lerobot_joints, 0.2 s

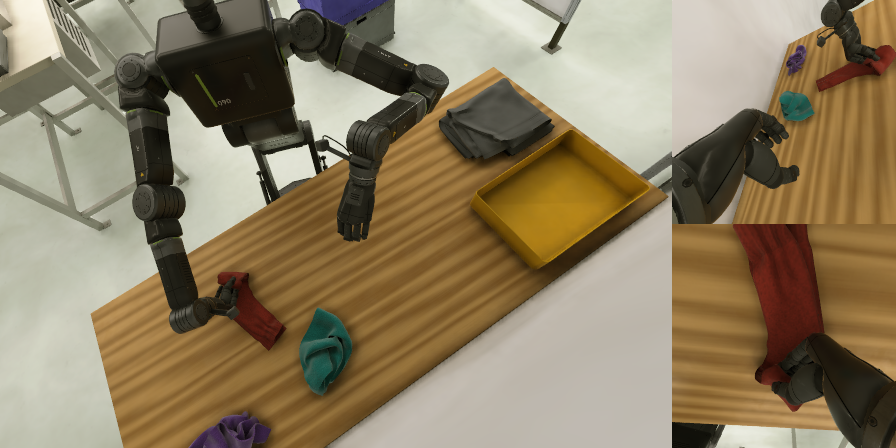R joints 65 8 -67 18 74 -95 21, 480 -181 838, -86 20 -47, 46 -10 -88, 4, tips 15 30 125, 22 49 125, 3 48 126, -13 47 122, -28 49 110. L joints 53 56 -41 114 68 -77 14, 464 229 1068, 0 0 -100, -85 53 0, 45, tips 15 -17 125, 21 -77 125, 4 -77 125, -13 -76 121, -27 -79 109. Torso joints 374. Base. Camera 793 225 1786, -42 -5 -91, 18 97 -14
{"right_j1.pos": 65.2, "right_j2.pos": 8.0, "right_j3.pos": -67.4, "right_j4.pos": 17.8, "right_j5.pos": 73.8, "right_j6.pos": -95.3, "right_j7.pos": 20.5, "right_grip.pos": 4, "right_thumb_x.pos": 15.3, "right_thumb_y.pos": 29.5, "right_thumb_z.pos": 125.2, "right_index_x.pos": 22.1, "right_index_y.pos": 48.5, "right_index_z.pos": 125.1, "right_middle_x.pos": 3.2, "right_middle_y.pos": 47.5, "right_middle_z.pos": 125.6, "right_ring_x.pos": -12.8, "right_ring_y.pos": 47.1, "right_ring_z.pos": 122.0, "right_little_x.pos": -28.0, "right_little_y.pos": 49.1, "right_little_z.pos": 109.7, "left_j1.pos": 53.3, "left_j2.pos": 55.9, "left_j3.pos": -41.2, "left_j4.pos": 114.1, "left_j5.pos": 68.4, "left_j6.pos": -76.8, "left_j7.pos": 14.2, "left_grip.pos": 47, "left_thumb_x.pos": 15.1, "left_thumb_y.pos": -16.7, "left_thumb_z.pos": 124.5, "left_index_x.pos": 20.9, "left_index_y.pos": -76.6, "left_index_z.pos": 125.5, "left_middle_x.pos": 4.4, "left_middle_y.pos": -76.5, "left_middle_z.pos": 124.9, "left_ring_x.pos": -12.6, "left_ring_y.pos": -76.5, "left_ring_z.pos": 121.5, "left_little_x.pos": -27.4, "left_little_y.pos": -78.7, "left_little_z.pos": 109.3, "t1.pos": 374.2, "forward.pos": 0.0, "left.pos": 0.0, "turn_left.pos": 0.0}

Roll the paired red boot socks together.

{"right_j1.pos": 65.1, "right_j2.pos": 8.0, "right_j3.pos": -67.5, "right_j4.pos": 17.6, "right_j5.pos": 73.7, "right_j6.pos": -95.1, "right_j7.pos": 20.6, "right_grip.pos": 0, "right_thumb_x.pos": 16.0, "right_thumb_y.pos": 45.8, "right_thumb_z.pos": 120.8, "right_index_x.pos": 20.3, "right_index_y.pos": 40.7, "right_index_z.pos": 122.4, "right_middle_x.pos": 4.8, "right_middle_y.pos": 43.2, "right_middle_z.pos": 124.2, "right_ring_x.pos": -12.7, "right_ring_y.pos": 47.6, "right_ring_z.pos": 121.9, "right_little_x.pos": -27.7, "right_little_y.pos": 49.5, "right_little_z.pos": 109.7, "left_j1.pos": 53.3, "left_j2.pos": 55.9, "left_j3.pos": -41.2, "left_j4.pos": 114.0, "left_j5.pos": 68.4, "left_j6.pos": -76.8, "left_j7.pos": 14.1, "left_grip.pos": 46, "left_thumb_x.pos": 15.2, "left_thumb_y.pos": -16.5, "left_thumb_z.pos": 124.1, "left_index_x.pos": 20.9, "left_index_y.pos": -75.9, "left_index_z.pos": 125.4, "left_middle_x.pos": 4.6, "left_middle_y.pos": -77.3, "left_middle_z.pos": 125.3, "left_ring_x.pos": -12.8, "left_ring_y.pos": -76.9, "left_ring_z.pos": 121.7, "left_little_x.pos": -27.7, "left_little_y.pos": -78.7, "left_little_z.pos": 109.8, "t1.pos": 374.2, "forward.pos": 0.0, "left.pos": 0.1, "turn_left.pos": 0.0}
